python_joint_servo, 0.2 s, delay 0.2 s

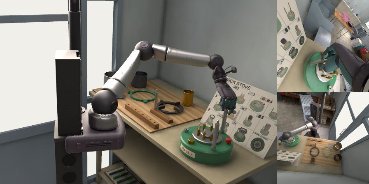R joints -43 58 -75 72 24 66 59, 637 -48 195, 0 1 -100, 23 -97 -2, 14, tips 15 27 125, 15 67 125, 7 44 74, -10 41 66, -22 39 59. Torso joints 615. Base. Camera -98 -1204 776, 23 90 -37, 97 -22 6
arm.servo_j([-0.744, 1.006, -1.310, 1.265, 0.426, 1.160, 1.035])
arm.gripper.move(0.014)
arm.move_thumb(0.015, 0.027, 0.125)
arm.move_index(0.015, 0.067, 0.125)
arm.move_middle(0.007, 0.044, 0.074)
arm.move_ring(-0.010, 0.041, 0.066)
arm.move_little(-0.022, 0.039, 0.059)
torso.move(0.615)
base.move(0.000, 0.000, 0.000)

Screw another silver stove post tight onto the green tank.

arm.servo_j([-0.696, 0.678, -1.037, 1.543, 0.436, 0.637, 0.273])
arm.move_thumb(0.014, 0.027, 0.124)
arm.move_index(0.016, 0.066, 0.125)
arm.move_ring(-0.010, 0.040, 0.066)
